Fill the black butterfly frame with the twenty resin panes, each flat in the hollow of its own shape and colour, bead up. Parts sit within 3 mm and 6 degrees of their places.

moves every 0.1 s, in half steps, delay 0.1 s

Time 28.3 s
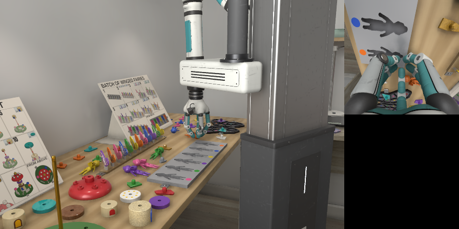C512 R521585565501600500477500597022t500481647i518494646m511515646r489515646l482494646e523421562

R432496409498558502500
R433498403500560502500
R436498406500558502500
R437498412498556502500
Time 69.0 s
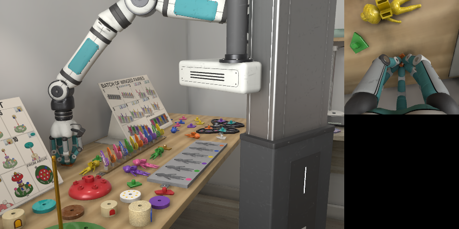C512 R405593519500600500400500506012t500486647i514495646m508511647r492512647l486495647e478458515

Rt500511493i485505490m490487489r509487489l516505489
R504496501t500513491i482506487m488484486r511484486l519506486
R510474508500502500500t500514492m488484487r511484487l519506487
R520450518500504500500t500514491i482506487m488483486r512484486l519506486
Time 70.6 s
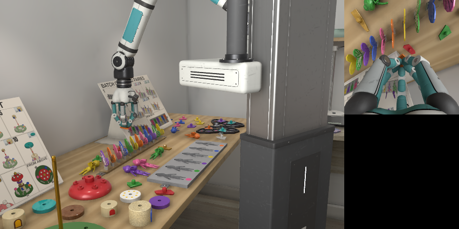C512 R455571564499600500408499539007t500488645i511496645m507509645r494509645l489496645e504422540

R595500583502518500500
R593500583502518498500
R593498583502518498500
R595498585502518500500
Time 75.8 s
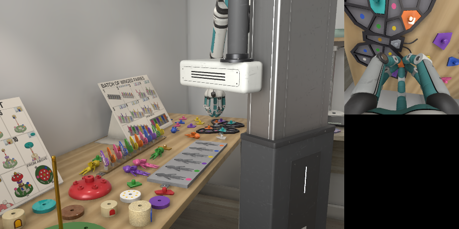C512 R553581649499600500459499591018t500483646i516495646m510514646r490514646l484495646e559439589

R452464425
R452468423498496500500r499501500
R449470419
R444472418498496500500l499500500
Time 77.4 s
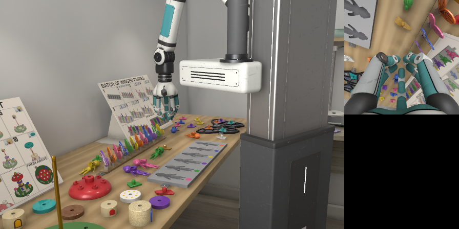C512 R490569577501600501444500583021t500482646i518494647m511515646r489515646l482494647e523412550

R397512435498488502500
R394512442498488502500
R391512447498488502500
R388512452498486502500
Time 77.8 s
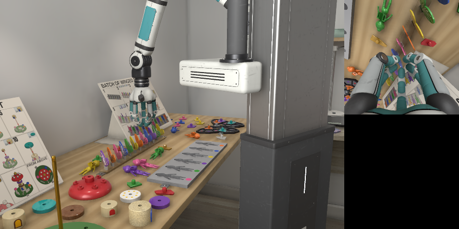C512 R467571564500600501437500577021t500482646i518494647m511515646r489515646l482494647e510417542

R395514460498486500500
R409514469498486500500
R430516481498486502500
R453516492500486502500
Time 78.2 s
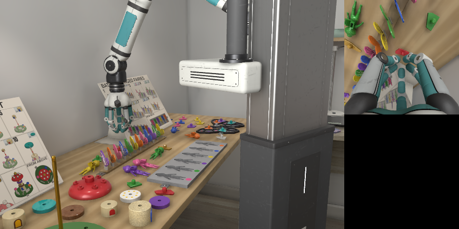C512 R444575555501600500429501570021t500482646i518494647m511515646r489515646l482494647e498426536

R476520501500486502500
R491524506500490502500
R499524506500494502500
R502518502
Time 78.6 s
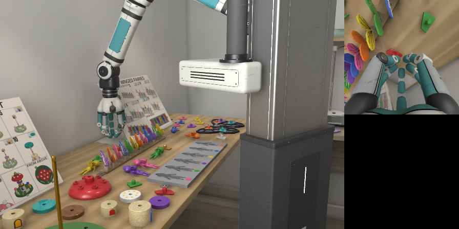C512 R439580556500600500423500564021t500482646i518494647m511515647r489515646l482494647e494432536

R504512499
hold
hold
hold
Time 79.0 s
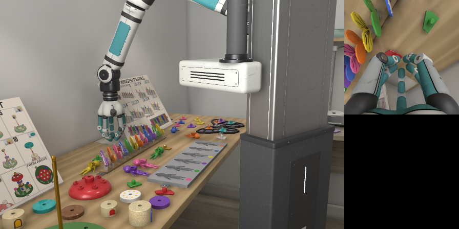C512 R439583556500600500422500563021t500482646i518494647m511515646r489515646l482494647e492435537

hold
hold
R504498501
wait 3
R517504502509488469500
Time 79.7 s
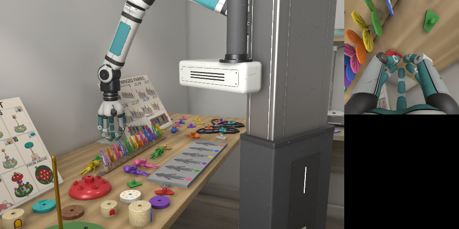C512 R439583556500600500422500563021t500482646i518494647m511515646r489515646l482494647e493435537

R530512505518478443500
R520526508515484458500
R509536504
R504530501502500498500
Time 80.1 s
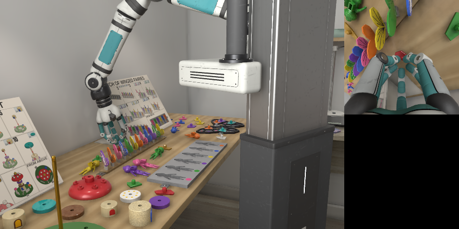C512 R444587557527596510418517555021t500482646i518494647m511515647r489515646l482494647e487444534

R502518500500500502500
R491508496495500515500
R482504492488500529500
R479502490486500536500
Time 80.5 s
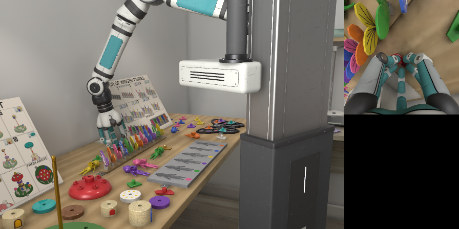C512 R442592557520598507417512555021t500482646i518494647m511515647r489515646l482494647e485447535

R482502492488500536500
R495504497493500522500
R507506503t500499500i499501500m499499500r501499500
R509506502i495502500m497496500r503497500
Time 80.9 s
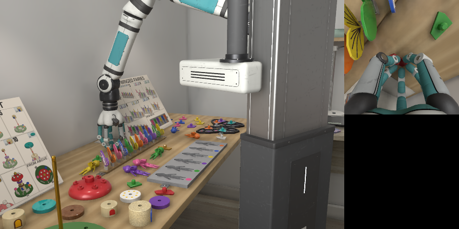C512 R439592556500600500416500555021t500482646i518494647m511515647r489515646l481495647e489442538

hold
Ri495502500m497496500r503496500
Ri496501500m498497500r503496500
Ri498500499m499499499r500499499l502499499
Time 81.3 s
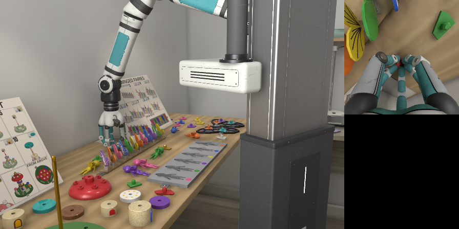C512 R439593556500600500416500555016t500480646i513496647m508511647r492512646l481496647e489442538

Rt500507497i491503494m495493495r505493495l511502495
Rt500513493i483506488m490486488r510487489l519504489
Rt500516491i480507485m487482485r513483486l523505486
Rt500511493i485506489m491487489r509488490l517501490
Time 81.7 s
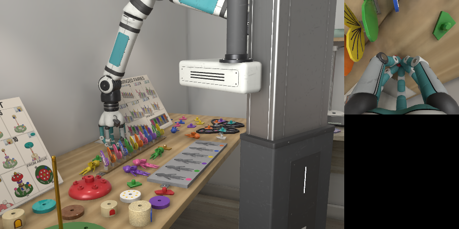C512 R439593556500600500416500555007t500484645i508496644m505507644r494507644l485498645e489442538

Rt500508496i489505492m493491493r507492493l514499493
hold
Ri489506492
hold
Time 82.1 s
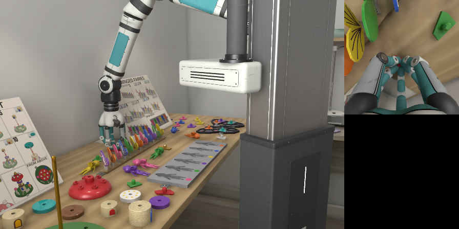C512 R439593556500600500416500555007t500483645i508496644m505507643r493507643l485498645e489442538

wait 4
R502496500t500507497i491504494m495493495r506493495l511500495
R502494500t500503499i496502498m498497498r502497498l504499498
Rt500499500i501500500m500501500r500501500l500500499
R502494500l500500499
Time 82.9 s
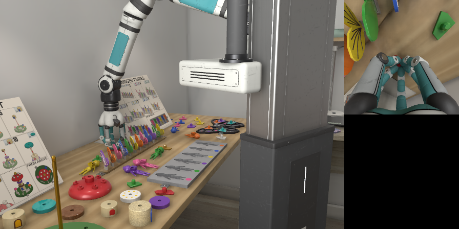C512 R439593556500600500416500555008t500483646i508496644m505507644r493507644l484498645e489442538

R502492500m500500499r500500499
R504488499l501500500
R504474499
R502464500
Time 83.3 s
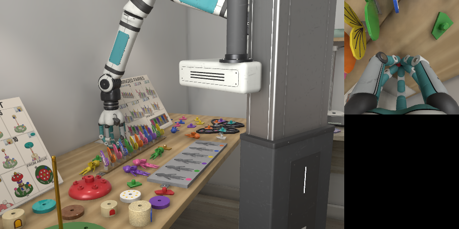C512 R440591556500600500416500555011t500482645i510495644m506509644r492509644l482498645e489441538

R502474500
Rt500501499l502500499
hold
R502498500l503500499
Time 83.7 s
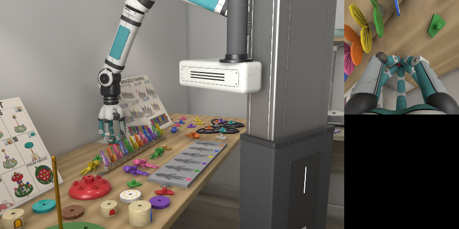C512 R440586556500600500416500555011t500482645i510495644m506509644r492509644l482498646e491437537

hold
R502484500
R502460500
R504456499
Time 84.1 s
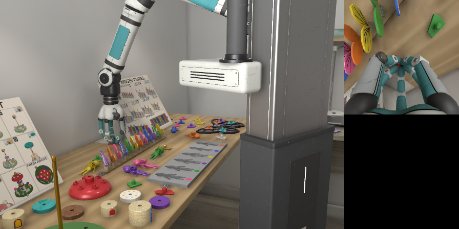C512 R439585556500600500416500555011t500482645i510495644m506509644r492509644l483498645e491436537

R504476499l503499499
Rl503499498
hold
hold
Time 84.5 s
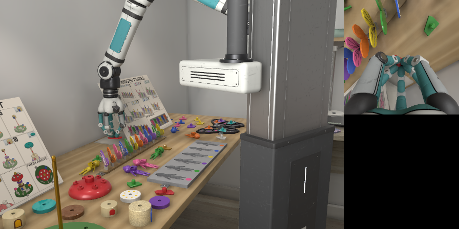C512 R440580556500600500416500554011t500482645i510495644m506509644r492509644l483498645e494433536

hold
Rl503500499
hold
hold
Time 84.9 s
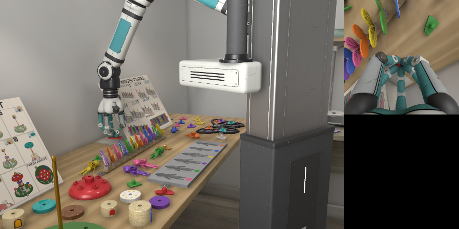C512 R440580556500600500416500555011t500482645i510495644m506509644r492509644l483498645e494433536

hold
Rt500498501i503501502m502503503r499504503l500496501
Rt500497502i501502502m500500503r501501503l498496502
hold
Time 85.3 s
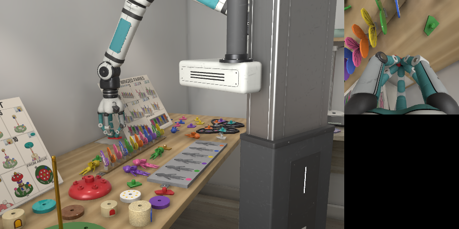C512 R439580556500600500416500555012t500481645i510495645m507509645r492509644l483497645e494433536

Rt500501500i499501499m499499499r501500499l502500499
Rt500508497i491503495m494492494r505493495l510503495
Rt500513494i484505490m490487489r509488490l517505491
Rt500501501i501501502m500500501r501500502l500500502
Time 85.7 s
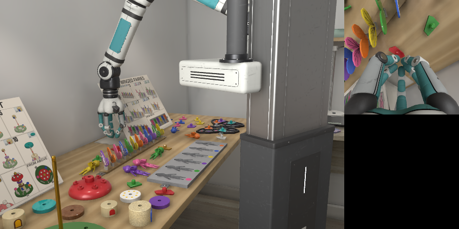C512 R439580556500600500416500555012t500481646i510496645m506509646r493509645l484495645e494433536

Rt500501502i503501502r500502502l498500503
Rl499501503
Rt500504500r501500500l502502501
Rt500504498i495502497m497495496r504495497l504502497
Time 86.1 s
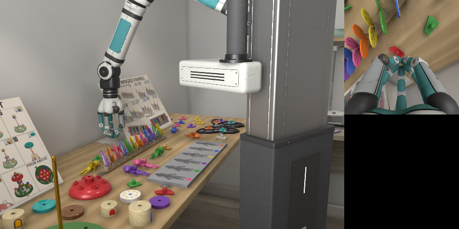C512 R439580556500600500416500555010t500485647i510496646m507510647r492509647l487495646e494433536

Rt500510494i486505491m491487490r510487491l513505491
Rt500502500i501500500m500499500r501500500l501501500
Rt500502500i498501499m498497499r502498499l502501500
Rt500502499m498496498r502498498l502502499
Rt500503498i496502498r503496497l504502498
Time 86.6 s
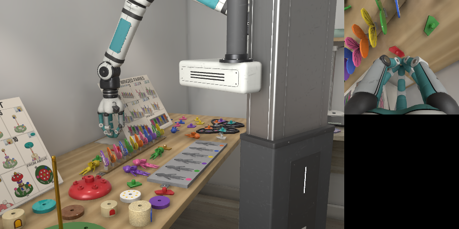C512 R439580556500600500416500555008t500487647i510496646m507509647r493509647l489496646e494433536

Rt500501500i501500500m499499499r501500500l500501500
Rt500503499i497501498m497496497r503497498l503502498
hold
Rr503496497
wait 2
R502502502500504500500
R502506502500508500500t500501499i499501499m498498498r501498499l501501499
R502510500500510500500t500497499i504499500m501502499r498503499l497499500
R502510500500510500500t500494500i508498501m504506500r495506500l493498501
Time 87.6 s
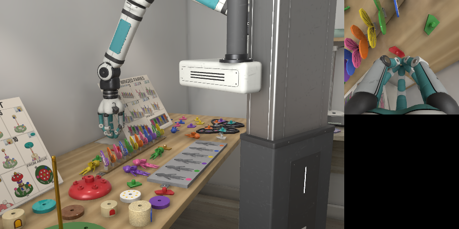C512 R440581556500600500418500557007t500488646i510497646m507509646r494508646l489496646e493433536

R502506500i508498501m504506500r495506500
R502502500500502502500t500496501r497505501
R502500500500502502500
hold
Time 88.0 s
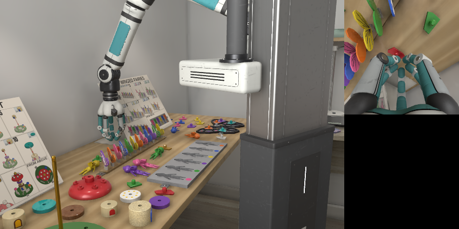C512 R439583556500600500421500561020t500482646i517495646m510515646r489514646l483494646e492435537

Rl499500500
hold
R504498499499500496500
R512504497497500478500
R516512498496502464500
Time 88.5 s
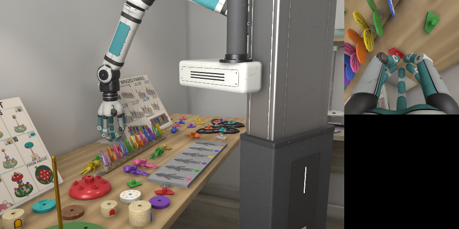C512 R440583556503600500421503561022t500481647i518494647m511515646r489515646l482494647e492435537

R513526501498502474500
R506538501500500490500
R504532499
R502518500500500502500
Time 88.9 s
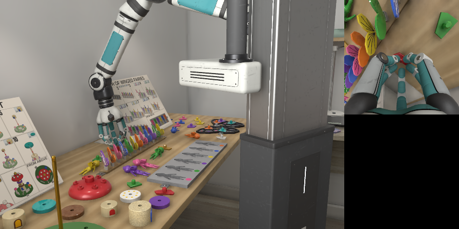C512 R442590556519598498423517562022t500481647i518494647m511516646r489515646l482494647e487445537

R494506501503500512500
R488502501503500522500
R486500501502500526500
R488502501501500524500
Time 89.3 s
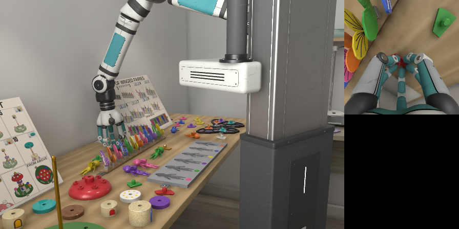C512 R440592556509600499422507562022t500481647i518494647m511516646r489515646l482494647e487445538

R492500500501500514500
R498500500
R506500499
R512502499i498500500m500499500r500499500
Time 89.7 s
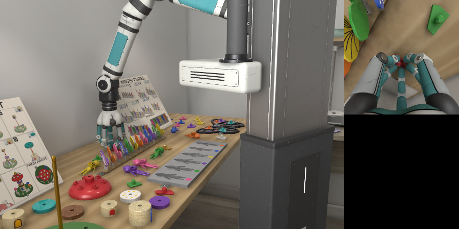C512 R438593556500600500421500562022t500481647i518494647m511516646r489515646l481494647e488443538

R510500500i495501500m498497500r502496500
hold
Ri495502500m497496500r503496500
Ri496502500m497496500r500501500
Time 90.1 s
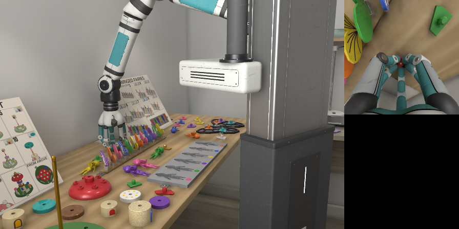C512 R439593556500600500421500562018t500481647i514495647m510513646r490513647l482494647e489442538

Rm497496500r500501500
Rt500506497i492503495m496495496r505493495l508502496
Ri492503494m496495495r506492495l509503495
Rt500507497i491503494m496494495r506491495l509503495
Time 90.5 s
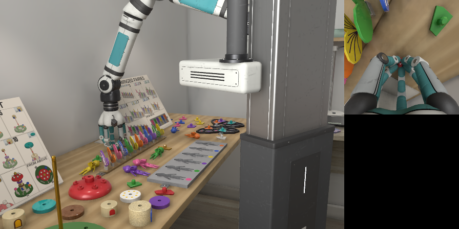C512 R439593556500600500421500562010t500484645i510496646m506509645r492510645l484495645e489442538

Rt500505498i491503495r506492496l509503496
Rt500505498i490504494m496493496r507492495l509503496
Rt500506497i489504493m495493495r507491494l510503495
Rt500507496i488505492m494492494r508490493l511504494
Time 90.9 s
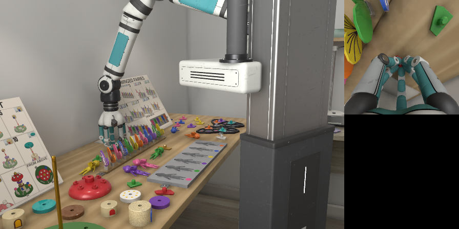C512 R439593556500600500421500562008t500486645i510496645m506508644r493509645l486495645e489443538

R504494499t500508496i486505491m493491493r508489492l512504493
R504468499t500508495m493490492r509488491l513504492
R504442499
R511432495500504502500m493491493
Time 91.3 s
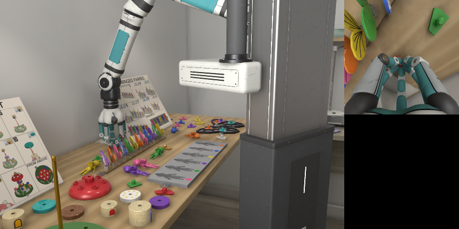C512 R439588556500600500421500562007t500486645i510497645m506508644r493509645l486495645e490440538

R525434492500510500500i486505491
R552436492500520500500
R577438497498532500500t500509495i485505490m492490492r510487490l514504491
R597448521498542500500t500508496i486505491m493491493r509488491l513504492
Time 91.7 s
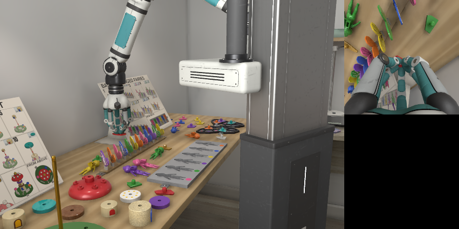C512 R447574555499600500429499571007t500486645i510497645m506508644r493509645l486495645e497427536

R605464548500548498500t500509495i484505489m492489491r510486489l515504491
R605482564500550498500t500511493i482506487m491487489r511484487l517505489
R598494572500550498500t500513492i480507485m489486487r513483485l519506487
R597498576500550498500m489487488
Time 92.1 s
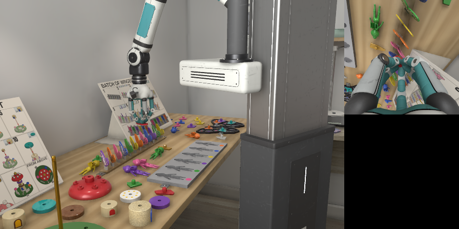C512 R470568565499600499459500591006t500486644i509497645m506507643r493509645l486495645e511416540

R596500581502550500500i480507486
R594498581502550500500i481507487
R594498581500550498500
R596500581500550498500
